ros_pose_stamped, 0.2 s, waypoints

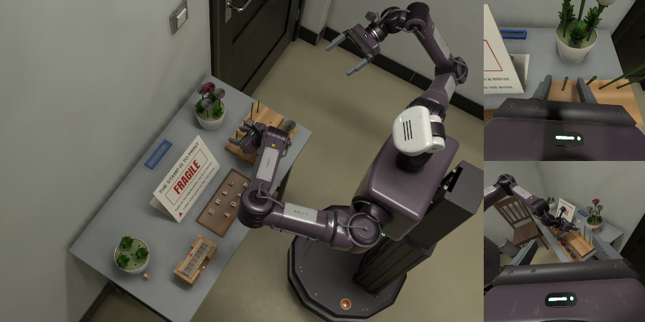R 397 -268 1142, 41 83 -38, 87 -48 -13, 110. L 596 26 869, 75 -8 -66, -10 -99 0, 51. Base. Camera 165 786 2565, 19 -37 -91, -84 -53 3
right_pose: {position: {x: 0.3968, y: -0.2685, z: 1.1415}, orientation: {x: -0.734, y: -0.389, z: -0.451, w: 0.327}}
right_gripper: {position: 0.1100}
left_pose: {position: {x: 0.5963, y: 0.0260, z: 0.8692}, orientation: {x: 0.909, y: -0.048, z: 0.413, w: 0.021}}
left_gripper: {position: 0.0505}
base: {forward: 0.0000, left: 0.0000, turn_left: 0.000}

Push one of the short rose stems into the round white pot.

right_pose: {position: {x: 0.3968, y: -0.2688, z: 1.1415}, orientation: {x: -0.734, y: -0.389, z: -0.451, w: 0.327}}
left_pose: {position: {x: 0.5956, y: 0.0252, z: 0.8698}, orientation: {x: 0.909, y: -0.048, z: 0.413, w: 0.021}}
left_gripper: {position: 0.0000}
base: {forward: -0.0006, left: -0.0001, turn_left: 0.000}
